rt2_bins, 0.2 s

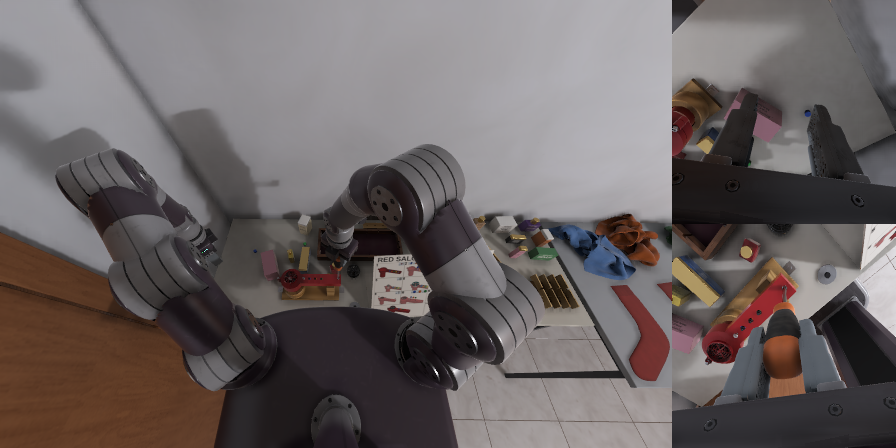R 325 -8 1075, 0 0 -100, -56 -83 0, 29. L 361 422 1018, 0 -1 -100, 74 68 -1, 46. Base. Head 0 56. Camera 13 2 1734, 56 0 -83, 0 -100 0

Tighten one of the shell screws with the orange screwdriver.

0 128 127 127 129 128 39 207 128 128 128 128 128 128 130 128 128 128 128 128
